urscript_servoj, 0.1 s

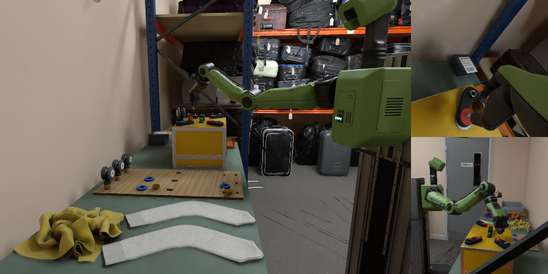R joints 72 50 49 -92 23, 526 -684 268, 1 0 -100, 38 -93 0, 10, tips 15 31 124, 15 66 125, 7 45 62, -10 43 56. Torso joints 634. Base. Camera 704 723 391, -16 -97 -20, -99 17 0
servoj([1.2594, 0.8795, 0.8535, -1.6109, 0.4069])
rq_move(229)
set_thumb([0.015, 0.031, 0.124])
set_index([0.015, 0.066, 0.125])
set_middle([0.007, 0.045, 0.062])
set_ring([-0.010, 0.043, 0.056])
set_torso([0.634])
set_base([0.000, 0.000, 0.0000])

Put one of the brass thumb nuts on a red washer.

servoj([1.2562, 0.8797, 0.8526, -1.6149, 0.4108])
rq_move(255)
set_thumb([0.016, 0.050, 0.118])
set_index([0.018, 0.046, 0.118])
set_ring([-0.010, 0.044, 0.056])
set_torso([0.633])
set_base([0.000, 0.000, -0.0001])
